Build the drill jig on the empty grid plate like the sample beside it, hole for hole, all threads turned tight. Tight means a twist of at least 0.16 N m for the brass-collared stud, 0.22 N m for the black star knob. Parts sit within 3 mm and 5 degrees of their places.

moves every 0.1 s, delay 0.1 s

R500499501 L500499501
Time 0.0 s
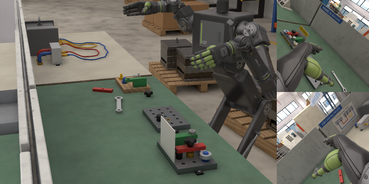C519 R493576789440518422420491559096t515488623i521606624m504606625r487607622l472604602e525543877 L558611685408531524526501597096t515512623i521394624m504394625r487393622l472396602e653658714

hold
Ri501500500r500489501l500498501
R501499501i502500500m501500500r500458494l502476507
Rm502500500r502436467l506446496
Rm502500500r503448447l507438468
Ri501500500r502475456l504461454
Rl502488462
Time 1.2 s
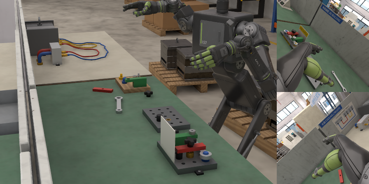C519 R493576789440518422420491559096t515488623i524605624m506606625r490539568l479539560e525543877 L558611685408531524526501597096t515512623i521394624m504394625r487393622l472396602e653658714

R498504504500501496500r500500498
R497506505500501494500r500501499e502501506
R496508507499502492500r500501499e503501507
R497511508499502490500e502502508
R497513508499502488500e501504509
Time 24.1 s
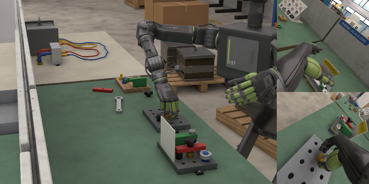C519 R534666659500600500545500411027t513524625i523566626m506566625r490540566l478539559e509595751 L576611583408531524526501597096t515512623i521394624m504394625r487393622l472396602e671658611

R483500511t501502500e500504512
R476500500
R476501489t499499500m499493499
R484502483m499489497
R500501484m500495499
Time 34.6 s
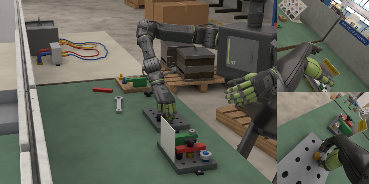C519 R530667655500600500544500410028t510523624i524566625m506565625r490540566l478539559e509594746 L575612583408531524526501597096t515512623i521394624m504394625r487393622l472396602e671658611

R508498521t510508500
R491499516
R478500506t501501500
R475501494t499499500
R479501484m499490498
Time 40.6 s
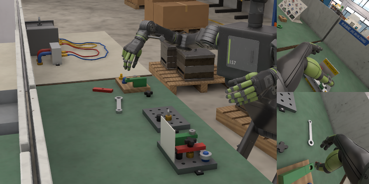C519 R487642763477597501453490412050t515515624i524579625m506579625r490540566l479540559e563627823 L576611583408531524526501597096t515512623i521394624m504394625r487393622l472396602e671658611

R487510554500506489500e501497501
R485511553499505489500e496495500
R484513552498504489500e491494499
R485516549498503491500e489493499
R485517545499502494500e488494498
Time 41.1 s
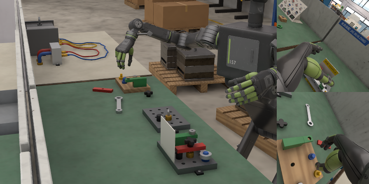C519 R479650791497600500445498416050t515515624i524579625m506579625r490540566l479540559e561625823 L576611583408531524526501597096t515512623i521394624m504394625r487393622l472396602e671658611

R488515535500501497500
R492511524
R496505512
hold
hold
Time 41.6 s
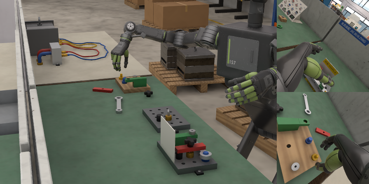C519 R475655802500600500445499417050t515515624i524579625m506579625r490540566l479540559e558623822 L576611583408531524526501597096t515512623i521394624m504394625r487393622l472396602e671658611

hold
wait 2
R501499499
R501498498
hold
hold
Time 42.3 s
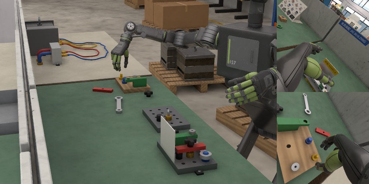C519 R475655802500600500444500417050t515515624i524579625m506579625r490540566l479540559e558623823 L576611583408531524526501597096t515512623i521394624m504394625r487393622l472396602e671658611

hold
R500508499t500505500i500495500m500495500
R499517499
R499520500i500495500m500495500
R499517500t500504500i500495500m500495500
R500515499i500496500m500495500
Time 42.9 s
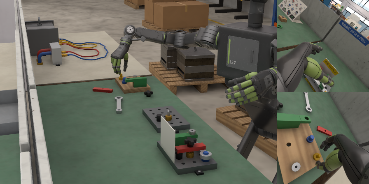C519 R475662802500600500444500417040t515519624i524574625m506574625r490540566l479540559e559625822 L576611583408531524526501597096t515512623i521394624m504394625r487393622l472396602e671658611

R501512499t500503500i500496500m500495500
R501509499t500503500i500496500m500495500
R500506500t500503500i500496500m500495500
R500503499t500503500i500496500m500495500
R501500499t500503500i500496500m500495500
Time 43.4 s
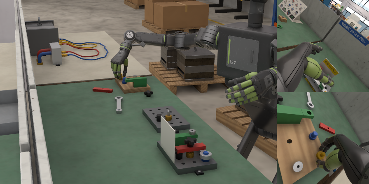C519 R474668802500600500444500417029t515523624i524568625m506566625r490540566l479540559e559625822 L576611583408531524526501597096t515512623i521394624m504394625r487393622l472396602e671658611

Rt500504500i500496500m500495500
Ri500496500m500500499
Rt500501500i500496500m500500499
Rt500502500i500499500m500497499
Rt500506499i499498499m500494499r500500499l500500499
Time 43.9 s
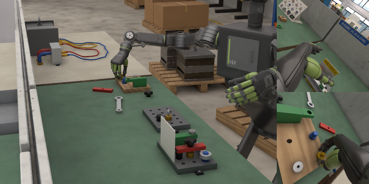C519 R474668802500600500444500417023t515526624i524564626m506565625r490540566l479540559e559625822 L576611583408531524526501597096t515512623i521394624m504394625r487393622l472396602e671658611

Rt501508498m500493498r500500497l500500497
R501495500t501508498i499496499m500493498
R501490499r500500497
R500484499r500500497l501501498e497499499
R501480499t500505499l501501498e497499499
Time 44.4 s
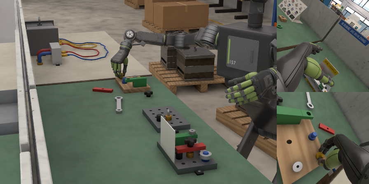C519 R474665802500600500445500417014t516531623i523561625m506561625r490540562l479540556e559625822 L576611583408531524526501597096t515512623i521394624m504394625r487393622l472396602e671658611

R503473495501499501500t500504500i500498500m500496499r500500497l501501498
R506467487502497503500t500504499i500498499m500498499r500500497l500500498
R514466470505491510500t499499502i501498501m500498502r500500506l500498505
R523470455508484517500t499499502i501498501e522511504
R529477446509479518500t499500502m500498501l500499505e520514502
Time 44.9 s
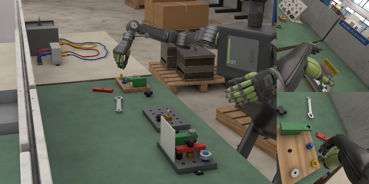C519 R480649791485599506456498410008t515534624i524558625m506556625r491540564l479539558e564626824 L576611583408531524526501597096t515512623i521394624m504394625r487393622l472396602e671658611

R520487462506484511500t500504500i500495500m500495500
R507496484502493504500t500506500i500494500
R500500498t500506500i500494500
hold
Rt500501499m500499499
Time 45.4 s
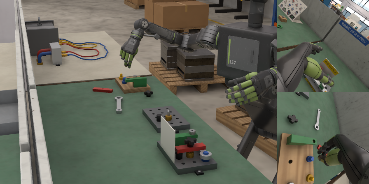C519 R485646782474596508469499405000t515540625i524551626m506551626r490540566l479539559e566628824 L576611583408531524526501597096t515512623i521394624m504394625r487393622l472396602e671658611

Rt500506498i499496499m500497499r500500499l500500499
R500498500t500507497m500497498r500500498
R498496504500500498500t500498500i500505501m500506501
R496494508499500496500t500483501i501520502m501520502r499500500
R495494510499500496500t500476501i502525500m501523501r500500501l500500501
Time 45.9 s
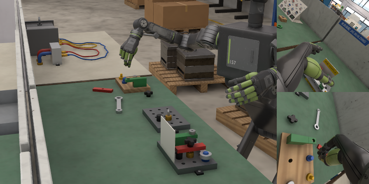C519 R484645784477597507469500405004t515538624i524556627m506557626r490540565l479539559e565627824 L576611583408531524526501597096t515512623i521394624m504394625r487393622l472396602e671658611

R494494510498500496500t500477500i500522499m500522499
R493499513498501494500i499513498r500500501
R491504516498501492500
R491506517498500492500
R491506516497500492500
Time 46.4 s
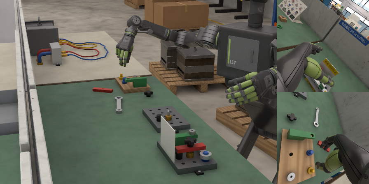C519 R480646791488599503468500405048t515515624i524579625m506579625r490540566l478539560e559622823 L576611583408531524526501597096t515512623i521394624m504394625r487393622l472396602e671658611

R492508516498501494500
R493511515499501495500
R493511514499500496500
R493510512499500496500
R495509509
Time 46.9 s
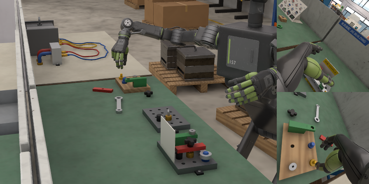C519 R476652799499600500468500405049t515515624i524579625m506579625r490540566l478539560e553619821 L576611583408531524526501597096t515512623i521394624m504394625r487393622l472396602e671658611

R497508507500500499500
R498507505e497503498
R499506504
R500503502
hold
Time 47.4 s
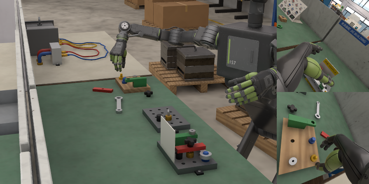C519 R474656802500600500468500405049t515515624i524579625m506579625r490540566l478539560e551619820 L576611583408531524526501597096t515512623i521394624m504394625r487393622l472396602e671658611

hold
R500500500t500502500i500499500m500499500
R500508500t500506500i500495500m500496500
R500516499500500499500
R501518499i500495500m500496500
R501517500t500504500i500495500m500496500
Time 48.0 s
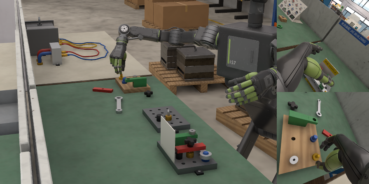C519 R474662802501600500468500405039t515520624i524574625m506575625r490540566l478539560e551620820 L576611583408531524526501597096t515512623i521394624m504394625r487393622l472396602e671658611

R501514500i500495500m500496500
R501512499t500503500i500495500m500496500
R501509499t500503500i500495500m500496500
R500506500t500504500i500495500m500496500
Ri500495500m500496500
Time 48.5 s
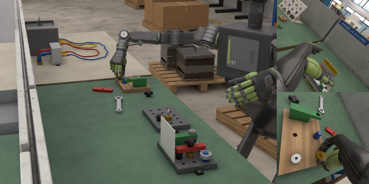C519 R474668802501600500468500405028t515524624i524566625m506569625r490540566l478539560e552621820 L576611583408531524526501597096t515512623i521394624m504394625r487393622l472396602e671658611

Rt500504500i500495500m500496500
R501499499t500504500i499500500m500496500
Rt500499500m500496500
Rm500496501
Rt500503499i500497499m500501500
Rt500508499i500495499m500498499r500500499l501500499
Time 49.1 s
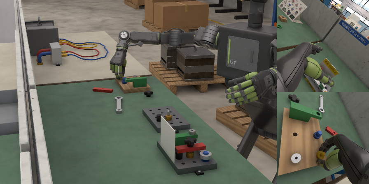C519 R474668802500600500468500405024t515525624i523565625m506563626r490540566l478539560e552621820 L576611583408531524526501597096t515512623i521394624m504394625r487393622l472396602e671658611

R501499500t500511498i500494499m500497498r500500497l501500497
R501494499
R501490499t501509498m500496498r500500497
R500485499i499494498r500500497l501501497
R501480499
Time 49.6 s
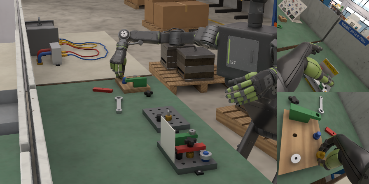C519 R474665802501600500468500405022t515527624i524564626m506564625r490540562l479539556e552620820 L576611583408531524526501597096t515512623i521394624m504394625r487393622l472396602e671658611

R503472494501499501500t502510498m500496499r500500497
R506467488501498503500t502511497i499494498r500500497l500500498
R513468475504493509500t502512497m499495498l500500498e515509504
R520472462507489515500i499493498r500501497l500500498e524515506
R525477452508486518500l500501498e523515505
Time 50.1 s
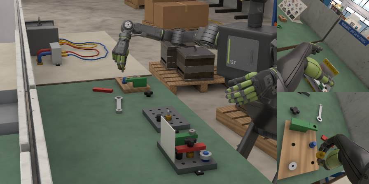C519 R479650792487599505476502403021t515528624i524564625m506563625r490540558l479540553e558622823 L576611583408531524526501597096t515512623i521394624m504394625r487393622l472396602e671658611

R529483446507483517500e518512503
R530487441505480512500e509506501
R529491441503479506500m500496499r499501499l500501499e497499499
R528495440502479502500e489496498
R528498440500480499500e482491496
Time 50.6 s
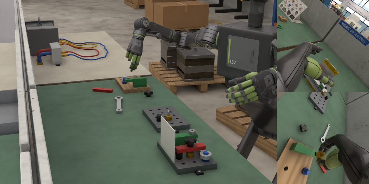C519 R494644763466594505510509401021t515528624i524564625m506563625r490542556l478541551e561625823 L576611583408531524526501597096t515512623i521394624m504394625r487393622l472396602e671658611

R528500440499480497500r500502499e477487495
R528502440499480497500e473484493
R528505441499481496500e469481490
R527506441499482494500e463475485
R526509441500483490500
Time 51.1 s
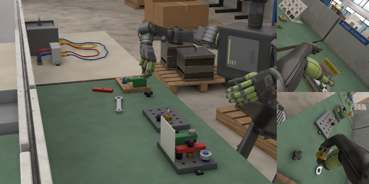C519 R510646732472596494543507410021t515528624i524564625m506563625r490543555l478542550e546615818 L576611583408531524526501597096t515512623i521394624m504394625r487393622l472396602e670658611

R525511441501485487500
R525514442503487486500
R525517442505489486500
R524519445505491488500e455468441
R522521451504494491500e464478441
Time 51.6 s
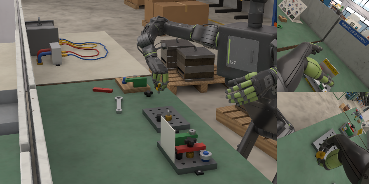C519 R525655702496600497564501423021t515528624i524564625m506563625r490543555l478542550e521596793 L576611583408531524526501597096t515512623i521394624m504394625r487393622l472396602e671658611

R517520461503497495500e475487452
R513516473
R508510485
R503504494
hold
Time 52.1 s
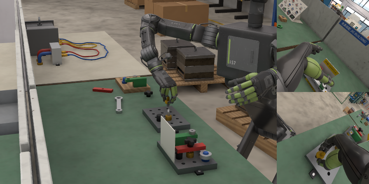C519 R531662690500600501566500425021t515528624i524564625m506563625r490543555l478542550e513593777 L576611583408531524526501597096t515512623i521394624m504394625r487393622l472396602e671658611

hold
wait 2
R501499501
R501499502
Rt502512497i498492498m501497499
hold
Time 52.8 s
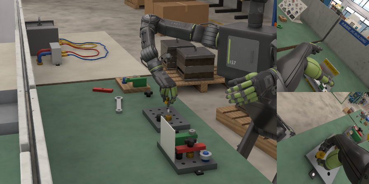C519 R531662690500600500566500425021t515528624i524564625m506563625r490543555l478542550e514593778 L576611583408531524526501597096t515512623i521394624m504394625r487393622l472396602e671658611

hold
R500502499
R500504498
R501505499
R501505500
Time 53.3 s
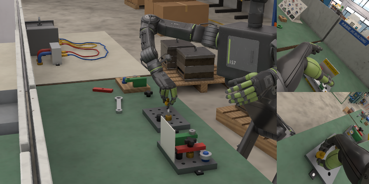C519 R531664689500600500566500425021t516528624i524564626m507563625r490543555l478542550e513594777 L576611583408531524526501597096t515512623i521394624m504394625r487393622l472396602e671658611

R501504501
R500504501
hold
hold
hold
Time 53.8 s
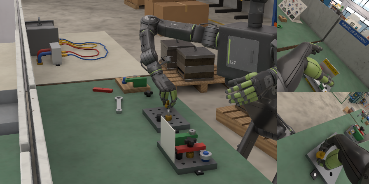C519 R531666689500600500566500425021t516528624i524564626m507563625r490543555l478542550e513594776 L576611583408531524526501597096t515512623i521394624m504394625r487393622l472396602e671658611

R501501500
R501504500
R501505501
R501504501
R501502501
hold
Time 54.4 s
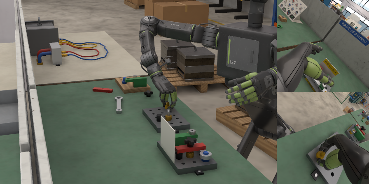C519 R531668689500600500566500425021t516528624i524564626m507563625r490543555l478542550e513595776 L576611583408531524526501597096t515512623i521394624m504394625r487393622l472396602e671658611

hold
Rt501506499i499496499m500499500
R501498500t500501500i500499500m500499500
R501492500t500498500i500502500m500502500
R500486501t500496500i500504500m500504500
R499477503t500490500i500512500m500512500r500499502l500499501e504490508
R497471508499503502500t500488500i500514500m500515500r500496504l501498505
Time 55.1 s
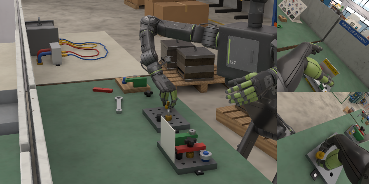C519 R531665690500600500566500425027t515524625i524567626m507566625r490543556l478542550e513593777 L576611583408531524526501597096t515512623i521394624m504394625r487393622l472396602e671658611

R491470523494509507500t500491500i500510500m500511500r500499505l500499504
R484473540489516512500t500496500r500499503l501498504
R480479551487522515500r500501505l500499504
R478485554489526515500l501499504
R475490555493527510500l500501503
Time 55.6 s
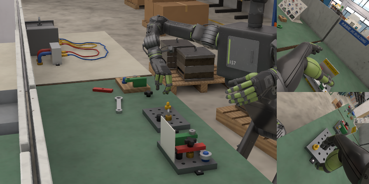C519 R523652704484598488548497412050t515514625i524579626m507579625r490541561l478539556e528601803 L576611583408531525526501597096t515512623i521394624m504394625r487393622l472396602e671658611

R473492554496528505500r500500502l501500502e559546534
R472495555498528502500l500500501e553540521
R472497555499528500500
R471498556500527499500r500499501
R470500557500526497500e529513506
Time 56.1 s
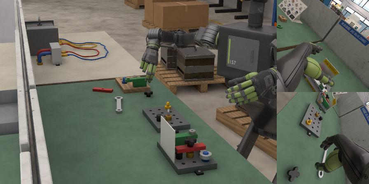C519 R506648735468595493494491401050t515514625i524579626m507579625r490541565l478539559e561625823 L576611583408531524526501597096t515512623i521394624m504394625r487393622l472396602e671658611

R470502556500524493500e518509503
R469503556499522489500e507502501
R468505556499520486500e498495501
R469508555498517484500e491492500
R472509550498512486500e487491499
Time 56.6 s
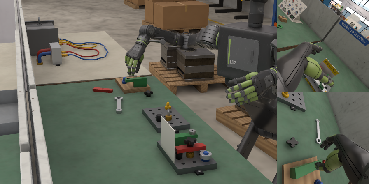C519 R490650766486599502454495411050t515514625i524579626m507579625r490540566l478539559e565626824 L576611583408531524526501597096t515512623i521394624m504394625r487393622l472396602e671658611

R476510543498508489500e486492498
R483509533499504494500e490495498
R489507522500502498500e495497499
R494504511e497500499
R499501503501500500500e499500500
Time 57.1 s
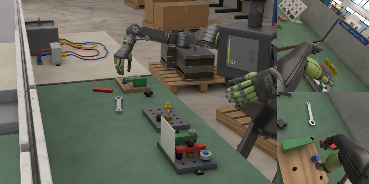C519 R479656784500600499444500417050t515514625i524579626m507579625r490540566l478539559e561624823 L576611583408531524526501597096t515512623i521394624m504394625r487393622l472396602e671658611

hold
hold
hold
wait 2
R500498498
hold
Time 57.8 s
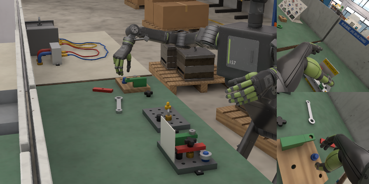C519 R479656784500600500444500417050t515514625i524579626m507579625r490540566l478539559e560624823 L576611583408531524526501597096t515512623i521394624m504394625r487393622l472396602e671658611

hold
R501499499
hold
R501504499t500505500i500495500m500495500
R501513500
R501518500t500505500i500494500m500495500
R501518500t500505500i500494500m500495500
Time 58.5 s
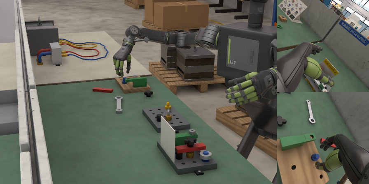C519 R479659784500600500444500417042t515518625i524575626m507575625r490540566l478539559e561625823 L576611583408531524526501597096t515512623i521394624m504394625r487393622l472396602e671658611

R501516499t500505500i500494500m500495500
R501514499t500505500i500494500m500495500
R500511499t499505500i500494500m500495500
R501508499t499505500i500494500m500495500
R501504499t500505500i500493500m500495500
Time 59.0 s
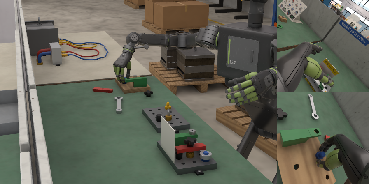C519 R479668784500600500444500417027t515525625i524566626m507567625r490540566l478539559e562625823 L576611583408531524526501597096t515512623i521394624m504394625r487393622l472396602e671658611

Rt500506500i500498500m500495500
Rt500501499m500494499
Rt501506498i499496498m500498499
Rt501510497i499493498m499497498r500500498l501501498
Rr500500497
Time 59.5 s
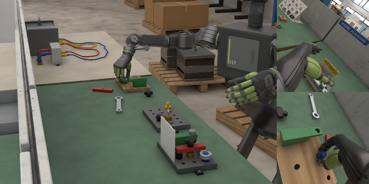C519 R479668784500600500444500417022t515526624i524563626m507564625r490540566l479539559e562626823 L576611583408531524526501597096t515512623i521394624m504394625r487393622l472396602e671658611

Rl501500497
Rt501510498r500500497l500500498
R500497500r500500497l500500498
R500493500m500497499l500500498e499502499
R500487499t500510498m500496499r500500497l501501498e499501499
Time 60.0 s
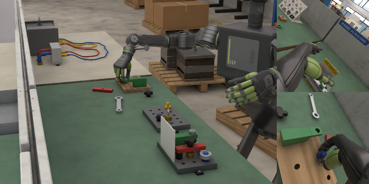C519 R479667784500600500444500417021t515527624i524563626m506564625r490540561l479540555e562626823 L576611583408531524526501597096t515512623i521394624m504394625r487393622l472396602e671658611

R500482499i499493498l501501498e499498500
R502476496r500501497l500501498e499495501
R504470490500501501500t501512497i499492498m500495498l500500498e499496501
R506467476501502505500r500501498l500500498e501498501
R508468458502503510500t502513497l500501498e503500501
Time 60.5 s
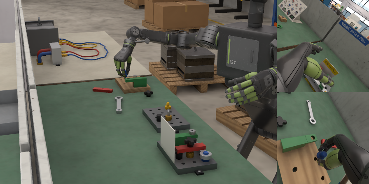C519 R481655779497600500443498418021t514527624i524562626m506564625r490541558l479541552e562625824 L576611583408531524526501597096t515512623i521394624m504394625r487393622l472396602e671658611

R506473445502504514500r499501499e500500500
R500478438500505515500r499501499e492496499
R495483436497505514500e482492496
R492487437495505513500e475489493
R490489437493505512500e469485490
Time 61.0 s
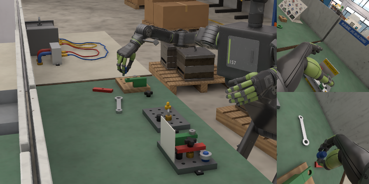C519 R480644748472596500438482423021t514527625i524562626m506564625r490542556l478542551e555621822 L576611583408531524526501597096t515512623i521394624m504394625r487393622l472396602e671658611

R491490436491505509500e463479486
R494491436491505506500e459474482
R498492436491506503500
R505494437491506500500
R515496438491506498500
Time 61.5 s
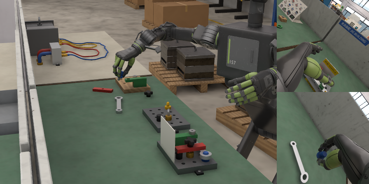C519 R479640713464592488434465434021t514527625i524562626m506564625r490542556l478542551e533606809 L576611583408531524526501597096t515512623i521394624m504394625r487393622l472396602e671658611

R525496442491506497500
R534497447491506496500
R542498452492506495500
R548500456493505494500
R551502461495505492500
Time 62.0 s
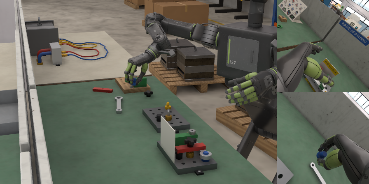C519 R499640685470593478425463446021t514527625i524562626m506564625r490542556l478542551e516591784 L576611583408531524526501597096t515512623i521394624m504394625r487393622l472396602e671658611

R552503463498505490500e481479437
R552505464501505488500e486479431
R553508464503505488500e492483426
R551512462506505488500e498489422
R547516460509505488500e506495420
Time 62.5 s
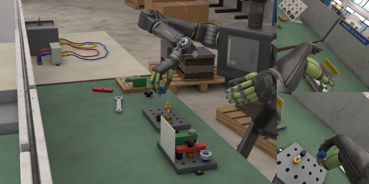C519 R528645666488598484414481453021t514528625i524562626m506564625r490542556l478542551e511583746 L576611583408531524526501597096t515512623i521394624m504394625r487393622l472396602e671658611

R540523461511504489500e510504427
R530530465510503492500e512512439
R519531474507502495500
R509527487
R503518497501500499500
